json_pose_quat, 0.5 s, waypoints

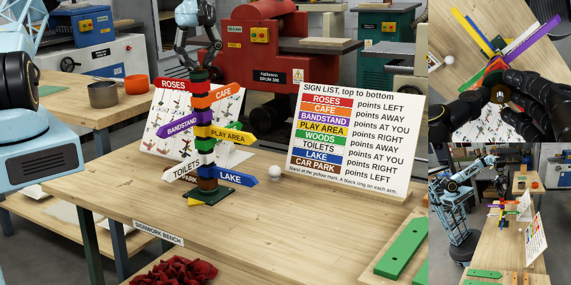R 611 140 421, -3 1 -100, -92 39 3, 25, tips 0 -24 176, 30 13 176, 0 24 179, -30 13 176. Base. Camera -79 -1100 711, 47 81 -36, 85 -53 -7
{"arm": {"position": [0.611, 0.140, 0.421], "rotation": [0.009, 0.552, -0.834, -0.010], "gripper": 0.025, "thumb": [0.000, -0.024, 0.176], "index": [0.030, 0.013, 0.176], "middle": [0.000, 0.024, 0.179], "ring": [-0.030, 0.013, 0.176]}, "base": [0.000, 0.000, 0.000]}

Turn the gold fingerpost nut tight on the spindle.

{"arm": {"position": [0.609, 0.142, 0.420], "rotation": [0.010, 0.647, -0.762, -0.008], "gripper": 0.026, "thumb": [0.000, -0.025, 0.176], "middle": [0.000, 0.025, 0.179], "ring": [-0.030, 0.014, 0.176]}}
